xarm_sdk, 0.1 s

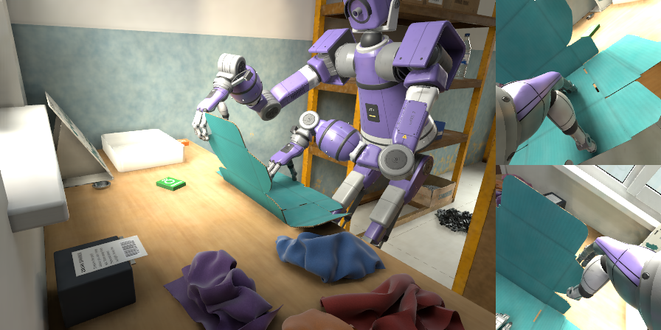R 617 -117 925, -10 12 -99, 99 11 -9, 58, tips 15 11 125, 21 83 125, 4 85 125, -13 86 122. L 419 -43 752, 1 0 -100, -100 1 -1, 96, tips 15 18 120, 20 -108 123, 3 -112 121, -13 -113 119. Base. Camera 1041 740 1155, -50 -80 -33, -85 53 2
right.set_servo_cartesian([617.2, -117.4, 925.0, -174.9, -7.7, 95.4])
right.set_gripper_position(512)
right.move_thumb(15.2, 11.0, 124.6)
right.move_index(21.3, 83.2, 125.3)
right.move_middle(4.2, 84.5, 125.5)
right.move_ring(-12.5, 85.7, 121.7)
left.set_servo_cartesian([418.8, -43.4, 751.8, -179.4, -0.1, -90.5])
left.set_gripper_position(850)
left.move_thumb(15.1, 17.8, 120.0)
left.move_index(20.3, -108.1, 123.2)
left.move_middle(3.1, -112.2, 120.8)
left.move_ring(-12.9, -112.8, 118.6)
base.move(0.0, 0.0, 0.0)

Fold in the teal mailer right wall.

right.set_servo_cartesian([603.8, -117.7, 920.0, -174.9, -7.8, 95.4])
right.set_gripper_position(543)
right.move_thumb(15.0, 8.4, 124.6)
right.move_index(21.3, 84.9, 125.3)
right.move_middle(4.1, 84.6, 125.5)
right.move_ring(-12.6, 85.5, 121.7)
left.set_servo_cartesian([417.8, -42.5, 738.6, -181.5, 0.0, -90.7])
left.move_thumb(15.3, 18.3, 120.2)
left.move_index(21.3, -115.1, 118.2)
left.move_middle(4.3, -112.2, 122.4)
left.move_ring(-12.8, -112.9, 118.5)
base.move(0.2, 0.1, 0.0)
